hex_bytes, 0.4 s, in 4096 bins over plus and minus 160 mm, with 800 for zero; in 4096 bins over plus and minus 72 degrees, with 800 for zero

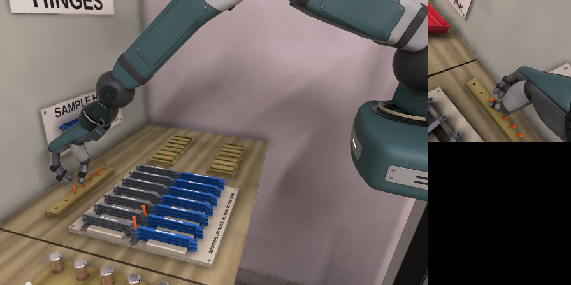R -306 354 561, 0 100 0, -100 0 6, 15, tips 15 32 125, 24 62 125, 7 62 125. Base. Camera 414, 2 41 91, 100 -4 0

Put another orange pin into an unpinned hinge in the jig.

7FF8038D5800800800D76800800800800800800800800800800800800
